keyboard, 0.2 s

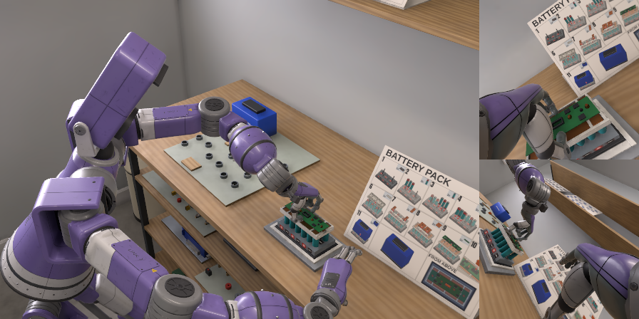R 222 954 861, 52 68 52, 15 -68 72, 96, tips 15 -12 123, 21 106 124, 4 106 125, -13 107 122. L 160 1013 1149, 4 100 -2, -79 2 -61, 22, tips 17 -21 107, 17 -71 108, 6 -45 63, -10 -42 56. Base. Camera 1105, -2 57 82, 100 3 0

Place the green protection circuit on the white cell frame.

L> f1 x15
